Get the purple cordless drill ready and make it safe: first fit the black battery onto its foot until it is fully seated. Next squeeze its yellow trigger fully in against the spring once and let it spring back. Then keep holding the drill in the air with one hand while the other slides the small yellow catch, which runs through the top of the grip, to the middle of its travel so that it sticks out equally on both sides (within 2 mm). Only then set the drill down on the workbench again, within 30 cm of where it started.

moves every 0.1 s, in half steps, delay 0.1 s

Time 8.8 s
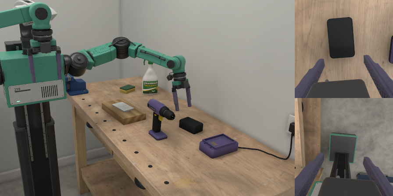C521 R409584508500600500413500450080e338543496 L549647599517597480424500435080e466575626

hold
hold
hold
L502510500
L508526497
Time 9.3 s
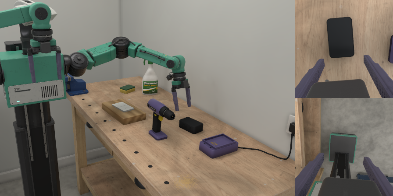C521 R409584508500600500413500450080e338543496 L548647599517597480424500435080e466576626

L511542494500502500500
L513548494
L513548492
L508546490
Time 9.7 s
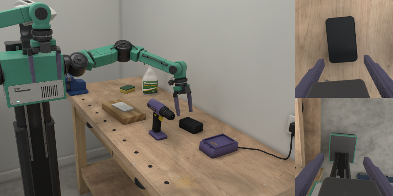C521 R409584508500600500413500450080e338543496 L551655598516597480423500436080e469580623

L504544491
L503542493
L503534493
L503524495
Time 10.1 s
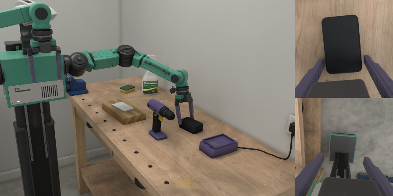C521 R409584508500600500413500450080e338543496 L553666595516597480423500436080e473586619

L500512498
L498502498
hold
L496496501500500500460
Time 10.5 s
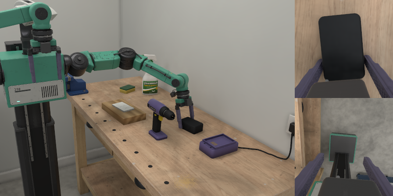C521 R409584508500600500413500450080e338543496 L554669595517597480423500436080e473587618

L496498501500500500460
L498498500500500500460
L498498500500500500460
L498498500500500500490
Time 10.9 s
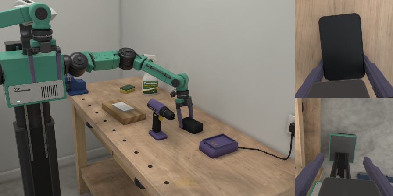C521 R409584508500600500413500450080e338543496 L554669595516597480423500436069e473587618

L498498500500500500490
L496498501500500500490
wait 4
R496494501 L498494500
R496482501e502484500 L498482500e500486498
R496466501e502466500 L498464500e500468500
